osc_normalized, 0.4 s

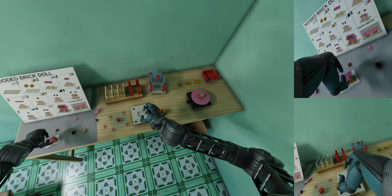R 471 -44 921, 31 67 -67, 91 -42 0, 13, tips 18 27 106, 18 67 108, 7 43 74, -10 40 66. L 483 503 809, 0 0 -100, -95 -31 0, 3, tips 18 -34 106, 18 -60 108, 6 -43 70, -10 -41 62. Base. Head -13 60. Camera 225 -15 1516, 49 -11 -87, -23 -97 0

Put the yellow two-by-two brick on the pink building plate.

[0.000, 0.000, 0.000, 0.000, 0.000, 0.000, 0.73, 0.000, 0.000, 0.000, 0.000, 0.000, 0.000, 0.000, 0.000, 0.000, 0.000, 0.000, 0.000, 0.031, -0.440, 0.044, 0.002, 0.013, 0.368, 0.69, -0.007, 0.047, 0.012, -0.006, -0.042, -0.001, 0.000, 0.000, 0.020, 0.000, -0.002, 0.006, 0.000, 0.000, 0.000, 0.000, 0.000]
